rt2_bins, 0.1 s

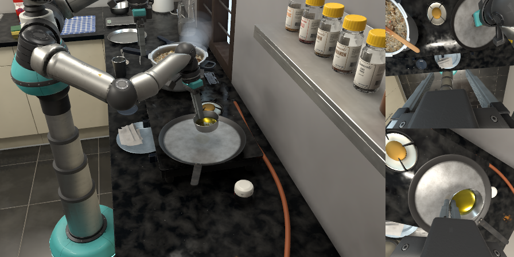R 506 -206 1098, 19 -11 -98, 28 -94 16, 4. L 334 -62 1306, 0 0 -100, 0 -100 0, 80. Camera 256 -1272 1807, 17 80 -57, 98 -21 -1

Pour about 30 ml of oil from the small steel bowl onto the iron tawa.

0 130 130 128 128 128 128 255 128 128 128 128 128 128 0
